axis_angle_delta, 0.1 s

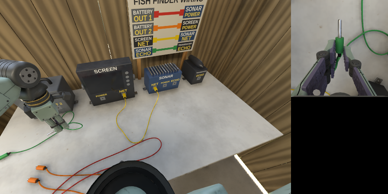R 564 239 901, -3 6 -100, 92 39 0, 14. Base. Head -17 47. Camera 232 -24 1321, 66 -20 -73, -30 -95 0

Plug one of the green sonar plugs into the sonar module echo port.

position: 0.0 0.0 0.0; gripper: 0.0
base: 1.4 -3.0 0.1
